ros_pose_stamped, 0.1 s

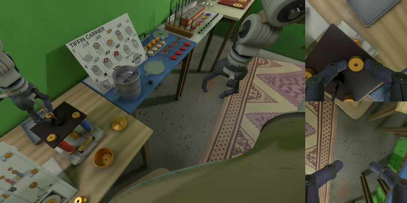R 270 -403 221, 6 7 -100, 79 61 9, 45, tips 0 -31 146, 0 31 147. L 500 177 180, 0 0 -100, 96 -27 0, 26, tips 0 21 145, 0 -21 147. Base. Camera 85 -37 624, 52 -28 -81, -48 -88 0
right_pose: {position: {x: 0.2697, y: -0.4033, z: 0.2208}, orientation: {x: 0.439, y: 0.898, z: 0.043, w: 0.011}}
right_gripper: {position: 0.0449}
right_thumb: {thumb_x: 0.0000, thumb_y: -0.0310, thumb_z: 0.1460}
right_index: {index_x: 0.0000, index_y: 0.0306, index_z: 0.1470}
left_pose: {position: {x: 0.4997, y: 0.1766, z: 0.1796}, orientation: {x: 0.797, y: 0.603, z: 0.001, w: 0.000}}
left_gripper: {position: 0.0256}
left_thumb: {thumb_x: 0.0000, thumb_y: 0.0212, thumb_z: 0.1454}
left_index: {index_x: 0.0000, index_y: -0.0210, index_z: 0.1467}
base: {forward: 0.0000, left: 0.0000, turn_left: 0.000}

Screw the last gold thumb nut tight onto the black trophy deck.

right_gripper: {position: 0.0451}
right_thumb: {thumb_x: 0.0000, thumb_y: -0.0309, thumb_z: 0.1460}
right_index: {index_x: 0.0000, index_y: 0.0306, index_z: 0.1469}
left_pose: {position: {x: 0.4999, y: 0.1767, z: 0.1786}, orientation: {x: 0.655, y: 0.756, z: 0.001, w: -0.001}}
left_gripper: {position: 0.0276}
left_thumb: {thumb_x: 0.0000, thumb_y: 0.0214, thumb_z: 0.1454}
left_index: {index_x: 0.0000, index_y: -0.0221, index_z: 0.1467}
